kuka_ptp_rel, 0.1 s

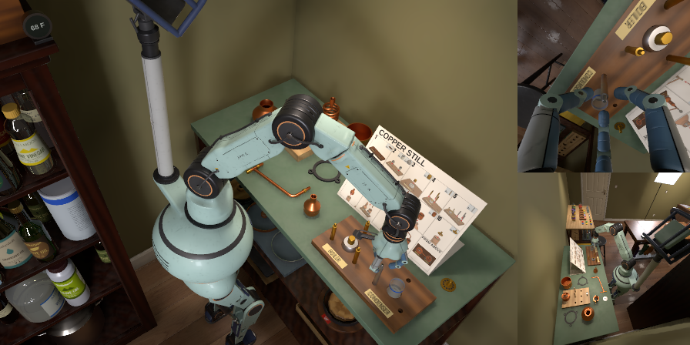R joints 59 34 92 5 52 -72, 284 -462 1011, 0 0 -100, 98 18 0, 37, tips 0 -26 146, 22 13 146, -24 14 146. Torso joints 318. Base. Camera -386 -792 2157, 38 54 -75, 82 -57 0

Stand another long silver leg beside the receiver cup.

PTP_REL {A1 -1.56, A2 -1.99, A3 1.83, A4 -0.10, A5 0.04, A6 1.62}
GRIP(44.5)
